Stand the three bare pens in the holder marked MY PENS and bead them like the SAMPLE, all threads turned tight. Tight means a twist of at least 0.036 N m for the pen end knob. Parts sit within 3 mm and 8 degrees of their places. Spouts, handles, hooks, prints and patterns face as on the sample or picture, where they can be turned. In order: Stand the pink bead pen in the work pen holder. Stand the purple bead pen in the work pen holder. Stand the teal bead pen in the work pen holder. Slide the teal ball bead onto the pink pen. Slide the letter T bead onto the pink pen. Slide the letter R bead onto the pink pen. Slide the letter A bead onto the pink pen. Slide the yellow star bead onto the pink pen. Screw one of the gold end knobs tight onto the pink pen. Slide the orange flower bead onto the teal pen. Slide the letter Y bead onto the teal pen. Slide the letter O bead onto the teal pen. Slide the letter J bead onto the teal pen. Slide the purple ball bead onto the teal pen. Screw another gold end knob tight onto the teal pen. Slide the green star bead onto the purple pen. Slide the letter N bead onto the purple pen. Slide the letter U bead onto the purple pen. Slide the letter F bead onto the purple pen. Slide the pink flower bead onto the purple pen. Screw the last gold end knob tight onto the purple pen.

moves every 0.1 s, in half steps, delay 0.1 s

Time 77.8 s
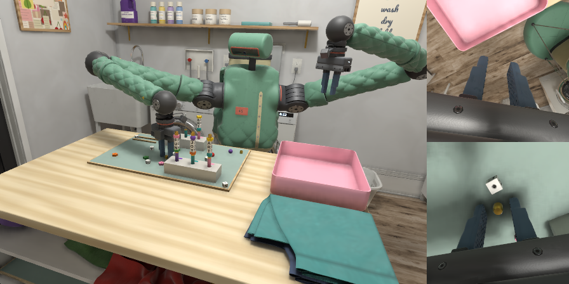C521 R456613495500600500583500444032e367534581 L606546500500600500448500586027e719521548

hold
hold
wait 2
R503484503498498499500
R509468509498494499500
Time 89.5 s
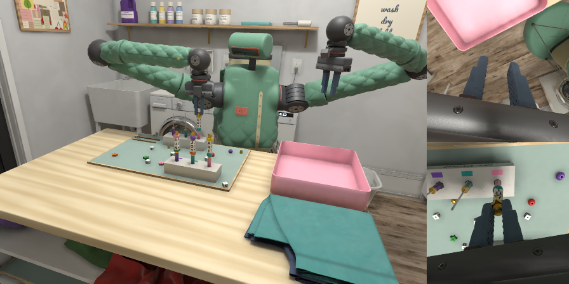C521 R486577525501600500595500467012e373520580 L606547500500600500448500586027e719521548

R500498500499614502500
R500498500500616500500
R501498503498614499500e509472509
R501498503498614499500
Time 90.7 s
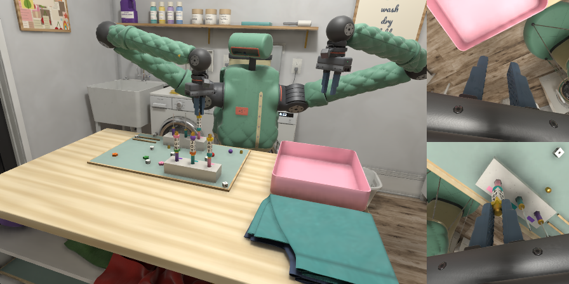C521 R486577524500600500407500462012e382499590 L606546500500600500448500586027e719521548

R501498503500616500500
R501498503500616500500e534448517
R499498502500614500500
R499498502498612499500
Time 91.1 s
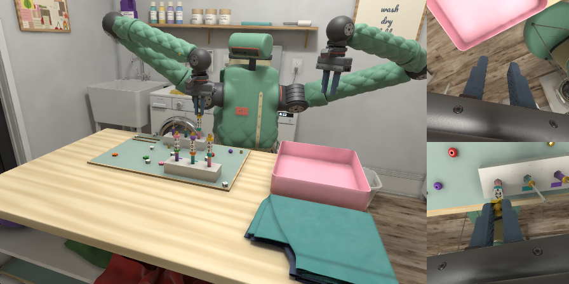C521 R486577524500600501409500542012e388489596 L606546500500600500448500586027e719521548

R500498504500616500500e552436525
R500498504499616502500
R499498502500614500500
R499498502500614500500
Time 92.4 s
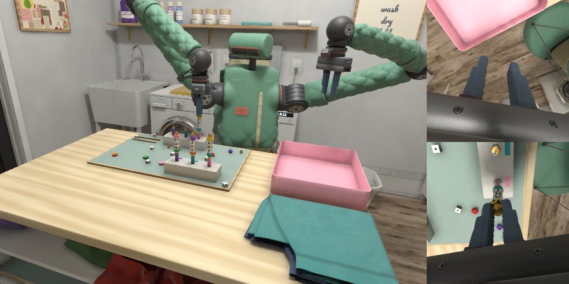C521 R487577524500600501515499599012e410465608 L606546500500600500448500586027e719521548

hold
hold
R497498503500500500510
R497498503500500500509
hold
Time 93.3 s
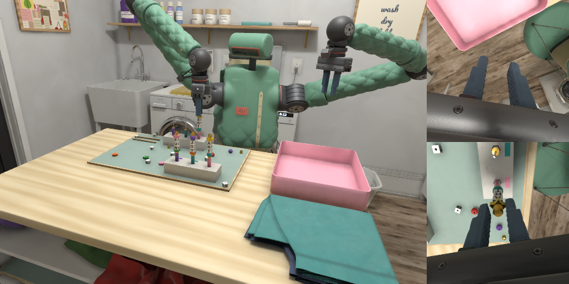C521 R486577525500600501507499600021e408467608 L607546500500600500448500586027e719521548

R497500501501396498500
R497500501501388498500
R499498502500386500500e435574449
R500498504498388499500
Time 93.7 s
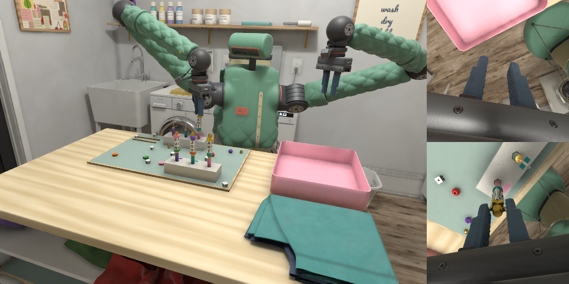C521 R486577524500600501435499576021e393482600 L606546500500600500448500586027e719521548

R501498503500388500500
R499498502500384500500
R499498502500384500500e466558459
R499498502500386500500
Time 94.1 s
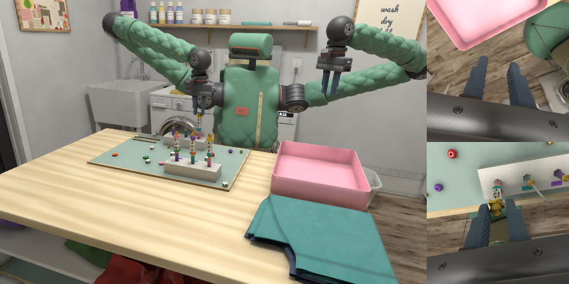C521 R486577525500600500400500507021e384494593 L606546500500600500448500586027e719521548

R499498502500384500500
R501498503500384500500e478546466
R501498503500388500500
R499498502500388500500e483542468
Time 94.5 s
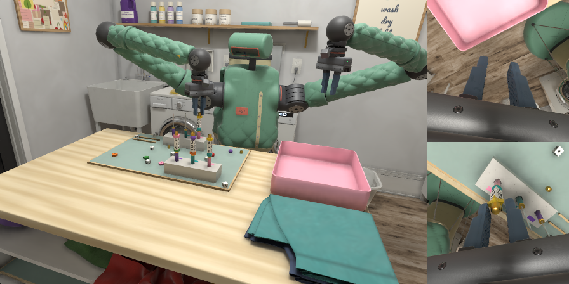C521 R486577525500600500427500431021e379504588 L606546500500600500448500586027e719521548

R499498502500388500500
R501498503500384500500e488538473
R501498503499384502500
R501498503499386502500e490532474
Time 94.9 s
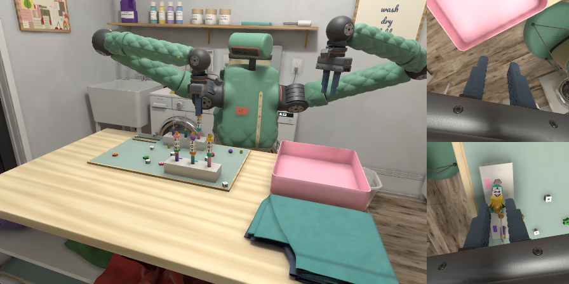C521 R486577525500600500498500400021e376512584 L606547500500600500448500586027e719521548

R501496503500384500500
R499498502500384500500
R499498502500384500500e493532477
R501498503500386500500
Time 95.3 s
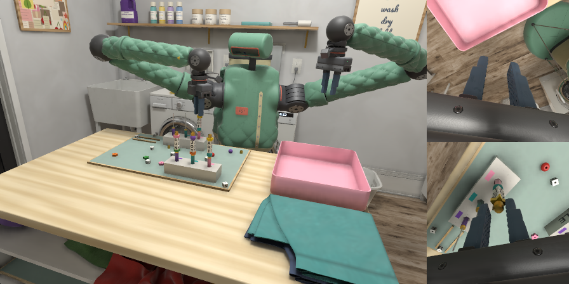C521 R486577525500600500572500430021e373518581 L606546500500600500448500586027e719521548

R501498503500386500500
R501498503500386500500e496524479
R501498503500386500500
R499498502500388500500e496528479
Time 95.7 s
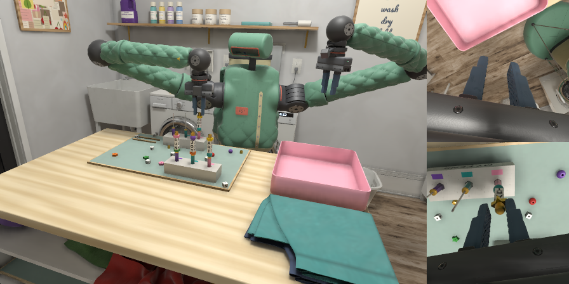C521 R486577525500600500600500503021e372523578 L606546500500600500448500586027e719521548

R499496502500418500500
R499498502500462500500
hold
R501498503
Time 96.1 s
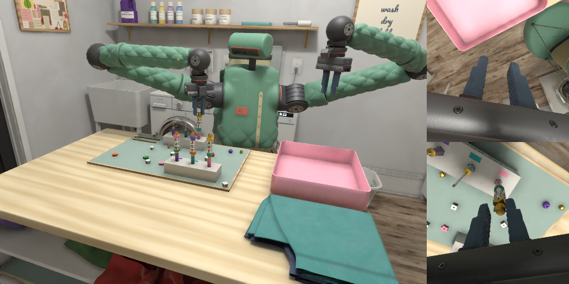C521 R486577524500600500592500540021e372525577 L606546500500600500448500586027e719521548

hold
hold
R501498503500502500487
hold
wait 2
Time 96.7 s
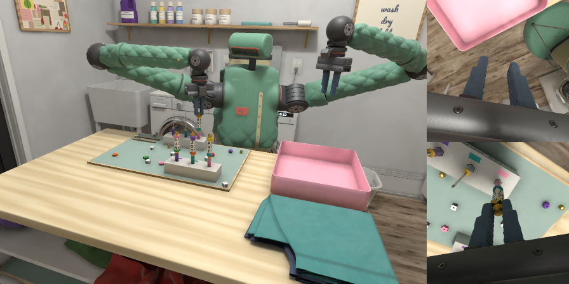C521 R486577525500600500592500539012e372525577 L606546500500600500448500586027e719521548

R499496502500512500500
R499496502500552500500
R501498503500592500500e505484502
R501498503500610500500
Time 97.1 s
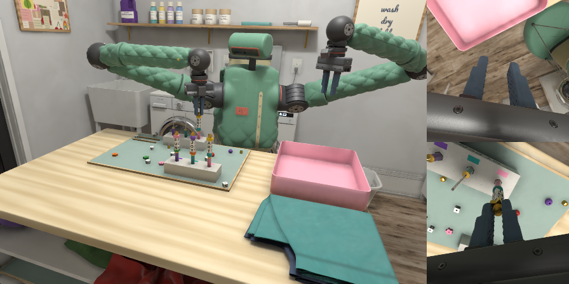C521 R486577525501600501599499516012e372523578 L606546500500600500448500586027e719521548

R502498501500614500500e509478504
R502498501499616502500
R501496503499616502500e511474505
R501496503498614499500
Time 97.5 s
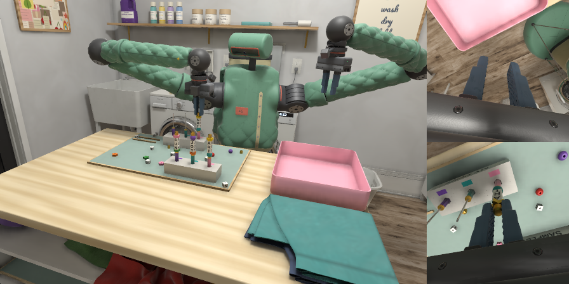C521 R486577525500600500580500440012e374518581 L606546500500600500448500586027e719521548

R499498502498614499500
R499498502500616500500e512470508
R499498502500614500500
R499498502500616500500e515468507
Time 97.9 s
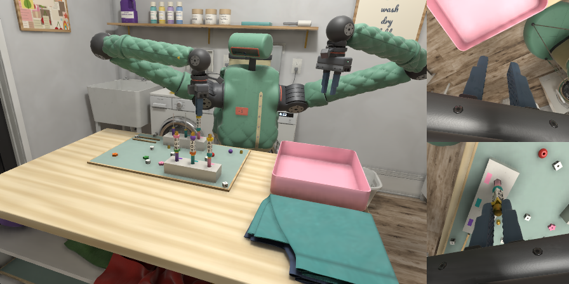C521 R486577525500600500511500401012e375512584 L606546500500600500448500586027e719521548

R501496503500614500500
R501496503500612500500e517464510
R501498503500616500500
R501498503500616500500e520462513
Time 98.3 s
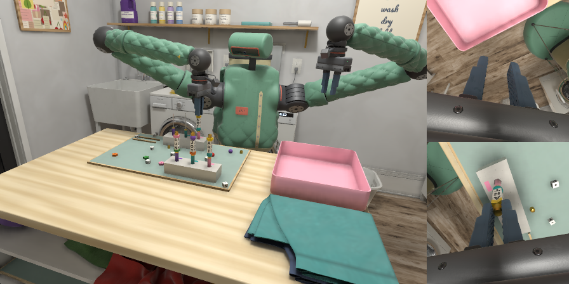C521 R486577525500600500436500423012e379504588 L606547500500600500448500586027e719521548

R499496502500612500500
R499496502500612500500
R499498502500616500500e529450518
R501498503500614500500
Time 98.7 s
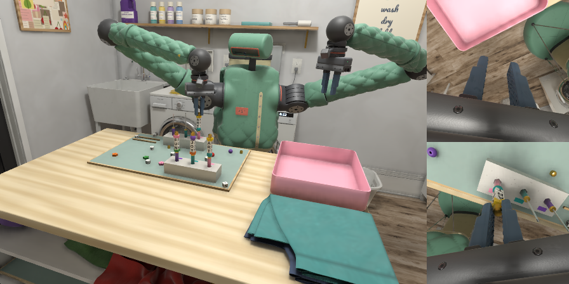C521 R486577524500600501400500494012e384495593 L606546500500600500448500586027e719521548

R501498503498612499500
R501498503497614501500e545440522
R501498503500612500500
R499498502500614500500
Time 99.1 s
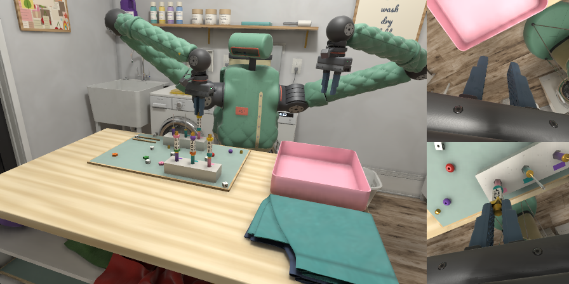C521 R486577525500600500427500568012e392483599 L606546500500600500448500586027e719521548

R499498502500614500500
R499498502500612500500
R499498502500600500500
R499496502500562500500
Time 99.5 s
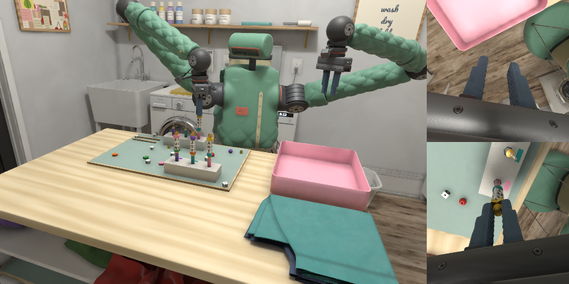C521 R486577524500600501498499600012e406469607 L606546500500600500448500586027e719521548

hold
R497498503500502500500
R497498503
hold
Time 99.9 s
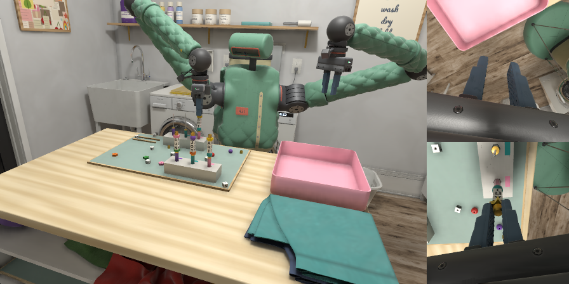C521 R486577524500600501515499599012e408467608 L606547500500600500448500586027e719521548

hold
R499498502500500500510
R499498502500500500509
hold
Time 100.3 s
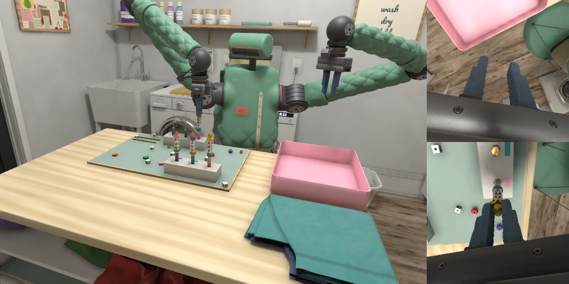C521 R486577524500600501515499599017e408467608 L606546500500600500448500586027e719521548

hold
R499498502500488500500
R499498502500446500500
R499498502500406500500
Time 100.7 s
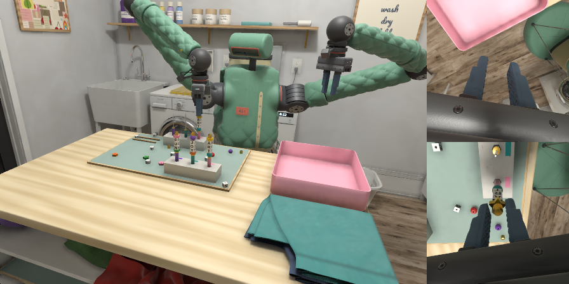C521 R487577525500600501501499600021e406469606 L607546500500600500448500586027e719521548

R497500503500388500500
R497498503500386500500e430576451
R498498504500386500500
R499498502500384500500
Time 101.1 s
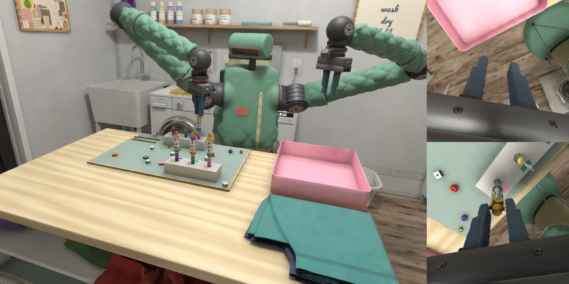C521 R486577525499600500428499570021e391485598 L606546500500600500448500586027e719521548

R499498502500386500500
R499498502500388500500e463558460
R501498503500384500500
R499498502500384500500
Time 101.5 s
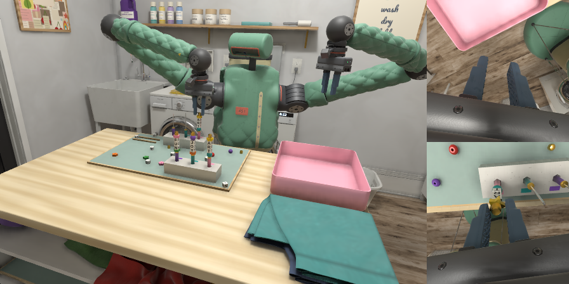C521 R486577525500600500400500496021e383497592 L606546500500600500448500586027e719521548

R499498502500386500500e479546469
R501498503502388501500
R501498503502388501500e484542467
R501496503500384500500
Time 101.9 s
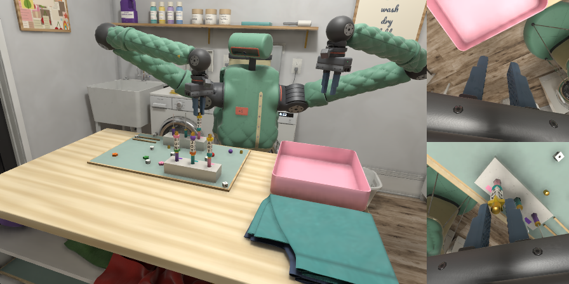C521 R486577525500600500434500425021e378505587 L606546500500600500448500586027e719521548

R499498502500386500500
R501498503500384500500e488534473
R501498503500388500500
R499498502500388500500e489534475
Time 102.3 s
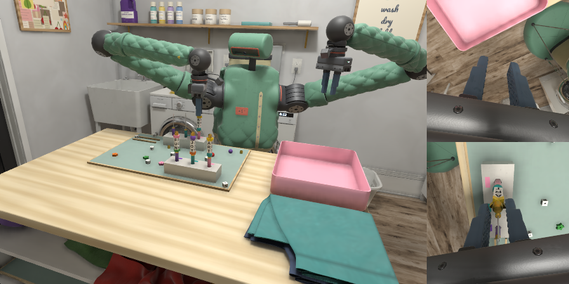C521 R486577525500600500509500400021e375513583 L606546500500600500448500586027e719521548

R499498502500386500500
R501498503500384500500e493530477
R501498503500384500500
R501498503500386500500e495528478
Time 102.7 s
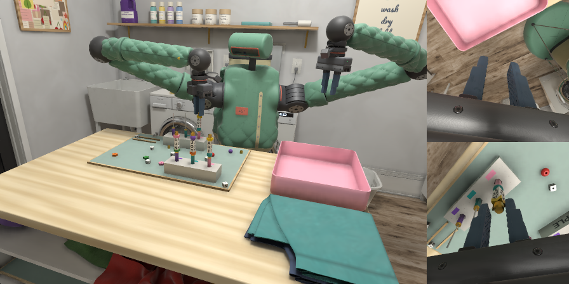C521 R486577525500600500578500438021e373519580 L606547500500600500448500586027e719521548

R502496501500386500500
R499498502500386500500e496526479
R499498502500386500500
R501498503500398500500
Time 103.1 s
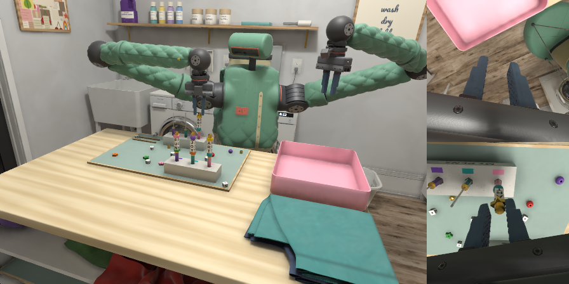C521 R486577525500600500599500515021e372524577 L606546500500600500448500586027e719521548

R501496503500440500500e499512487
hold
hold
R501498503500502500488
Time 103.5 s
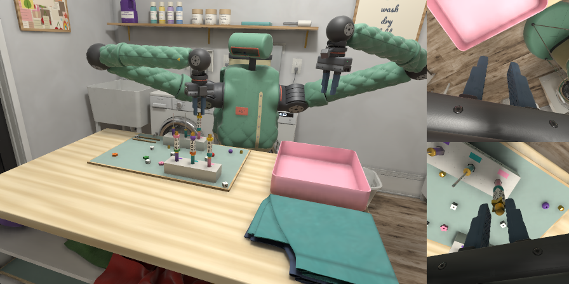C521 R486577525500600500592500540021e372525576 L606546500500600500448500586027e719521548

hold
hold
hold
hold
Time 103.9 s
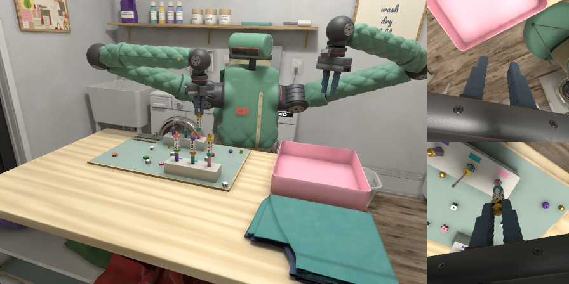C521 R486577525500600500592500539012e372525576 L606546500500600500448500586027e719521548

R499498502498532499497
R501498503498576499505e503488503
R500498504500604500500
R503498503500614500500e507478503
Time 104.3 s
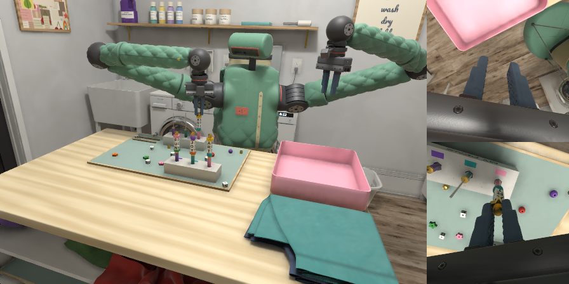C521 R486577525500600500600500497012e372523578 L606546500500600500448500586027e719521548

R501498503500614500500
R502498501500616500500
R502498501500614500500e511474505
R502498501500614500500
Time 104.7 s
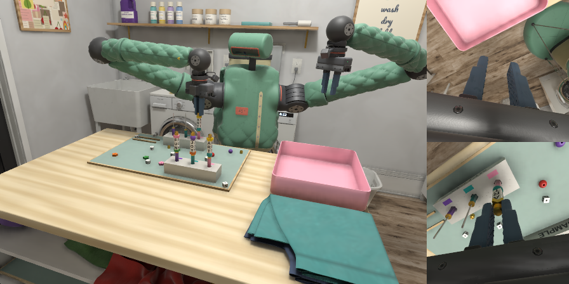C521 R487577525500600500567500425012e374517581 L606546500500600500448500586027e719521548

R500498500500614500500e510474507
R500498500500614500500
R502498501500616500500e514468508
R501498503500614500500
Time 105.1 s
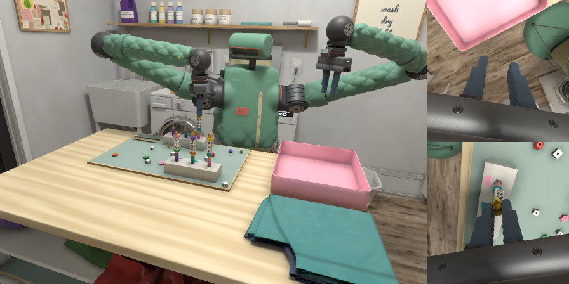C521 R487577524500600500493500400012e376511584 L606546500500600500448500586027e719521548

R499498502500616500500e516466509
R497498501500614500500
R500498500500614500500e519462511
R499498502499614502500
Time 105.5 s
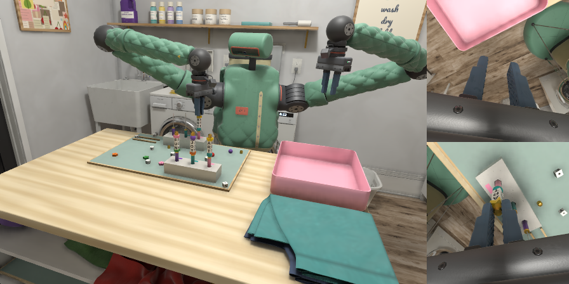C521 R487577524500600500422500437012e379504588 L606546500500600500448500586027e719521548

R499498502499614502500e524458515
R499498502500614500500
R499498502498616499500
R498498504500614500500e533448519
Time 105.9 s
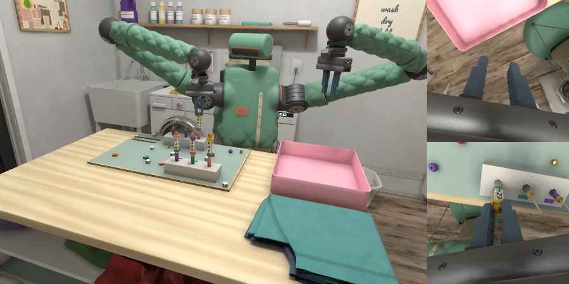C521 R486577524500600500401500513012e384494593 L606546500500600500448500586027e719521548

R498498504500614500500
R499498502500612500500
R498498504500612500500e550436525
R498498504499614502500
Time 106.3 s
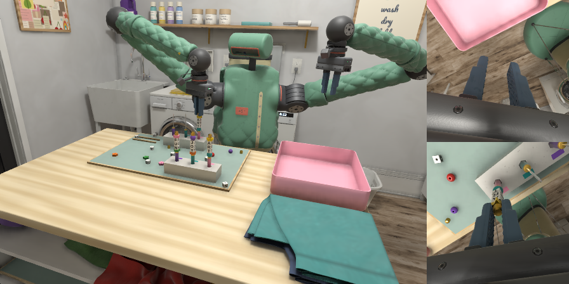C521 R486577524500600501441499580012e393483599 L606546500500600500448500586027e719521548

R498498504499614502500
R500498504500614500500e575430529
R500498504498582499500
R499498502498538499500
